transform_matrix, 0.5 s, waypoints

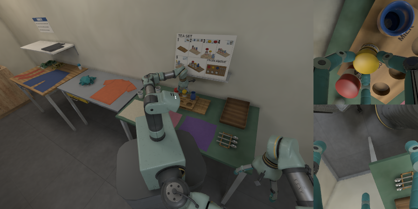R 410 -190 197, 0 0 -100, 0 100 0, 142, tips 0 -82 147, 71 41 147, -71 41 147. L 363 642 93, 15 17 -97, 33 -94 -11, 43, tips 0 30 146, 25 -15 146, -25 -14 146. Base. Camera 17 -368 892, 5 75 -66, 98 -18 -13
right matrix: -1.000 0.000 -0.002 0.410 0.000 1.000 -0.001 -0.190 0.002 -0.001 -1.000 0.197; gripper: 0.142; thumb: 0.000 -0.082 0.147; index: 0.071 0.041 0.147; middle: -0.071 0.041 0.147
left matrix: 0.932 0.330 0.151 0.363 0.304 -0.937 0.172 0.642 0.198 -0.114 -0.973 0.093; gripper: 0.043; thumb: 0.000 0.030 0.146; index: 0.025 -0.015 0.146; middle: -0.025 -0.014 0.146
base: 0.000 0.000 0.000

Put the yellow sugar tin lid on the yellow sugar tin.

right matrix: -1.000 0.000 -0.002 0.410 0.000 1.000 0.000 -0.191 0.002 0.000 -1.000 0.197
left matrix: 0.933 0.329 0.144 0.363 0.306 -0.938 0.161 0.642 0.188 -0.106 -0.976 0.086; gripper: 0.028; thumb: 0.000 0.027 0.145; index: 0.020 -0.012 0.144; middle: -0.018 -0.011 0.144
